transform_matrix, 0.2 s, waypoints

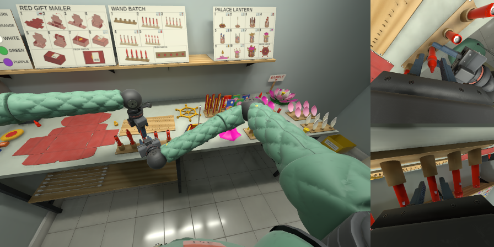R 643 150 71, 86 40 -31, -42 91 0, 36. L 646 152 127, 0 0 -100, -82 -57 0, 40. Base. Camera 146 -10 616, 74 -11 -67, -15 -99 0
right matrix: -0.279 -0.420 0.864 0.643 -0.130 0.908 0.399 0.150 -0.951 -0.001 -0.308 0.071; gripper: 0.036
left matrix: 0.569 -0.823 -0.002 0.646 -0.823 -0.569 0.000 0.152 -0.001 0.001 -1.000 0.127; gripper: 0.040
base: 0.000 0.000 0.000

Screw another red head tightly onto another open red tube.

right matrix: -0.279 -0.421 0.863 0.636 -0.130 0.907 0.401 0.148 -0.952 -0.001 -0.308 0.074
left matrix: 0.568 -0.823 -0.002 0.646 -0.823 -0.568 0.000 0.152 -0.001 0.001 -1.000 0.134
